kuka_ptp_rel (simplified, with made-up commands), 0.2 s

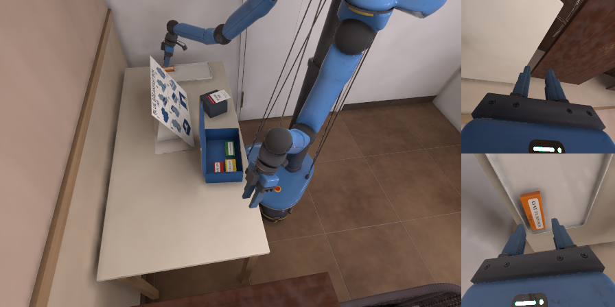R joints 55 35 53 12 -72 -38, 474 -694 69, 32 -11 -94, 32 95 0, 53. L joints 25 20 116 0 -108 -27, 540 431 272, 41 19 -89, -1 98 20, 32. Torso joints 715. Base. Camera 776 711 1002, -29 -52 -80, -89 46 3

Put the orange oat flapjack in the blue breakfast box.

R: PTP_REL {A1 0.06, A2 0.62, A3 -5.17, A4 0.38, A5 4.44, A6 -1.11}
